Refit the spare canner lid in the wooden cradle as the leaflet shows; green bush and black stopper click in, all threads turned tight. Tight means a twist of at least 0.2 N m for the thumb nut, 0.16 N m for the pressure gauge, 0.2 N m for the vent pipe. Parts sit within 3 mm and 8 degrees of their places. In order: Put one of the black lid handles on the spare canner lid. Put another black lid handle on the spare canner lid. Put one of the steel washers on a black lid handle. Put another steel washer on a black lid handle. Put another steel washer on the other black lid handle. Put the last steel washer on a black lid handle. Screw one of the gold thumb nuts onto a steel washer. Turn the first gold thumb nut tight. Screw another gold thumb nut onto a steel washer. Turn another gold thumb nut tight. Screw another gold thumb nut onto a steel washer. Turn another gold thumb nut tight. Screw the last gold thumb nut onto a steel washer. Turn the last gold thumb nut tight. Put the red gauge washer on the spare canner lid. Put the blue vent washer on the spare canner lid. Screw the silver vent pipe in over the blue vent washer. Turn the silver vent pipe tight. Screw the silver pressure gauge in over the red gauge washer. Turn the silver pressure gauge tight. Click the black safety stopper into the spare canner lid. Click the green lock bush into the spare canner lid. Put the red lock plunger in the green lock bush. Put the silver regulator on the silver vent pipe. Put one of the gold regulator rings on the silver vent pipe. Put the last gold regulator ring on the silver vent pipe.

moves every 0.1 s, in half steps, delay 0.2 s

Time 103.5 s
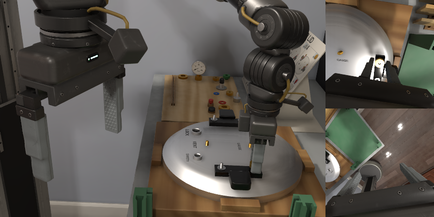C526 R475563345500600500449500414110e422471326 L549620424500600500503500400033e520522469

L500498500500380500500
L500500500500382500500
L498500501500382500500
L498500501500382500500
L500498500500380500500
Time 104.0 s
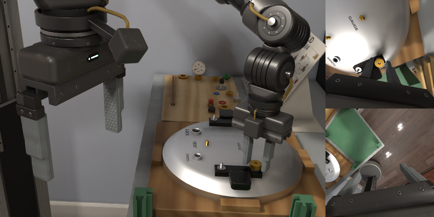C526 R475563345500600500449500414110e422471326 L549620424500600500587500450033e520525471

L500500500498380501500
L500502500498382501500
L500500500500384500500
L500500500500382500500
L500500500500382500500e499512510
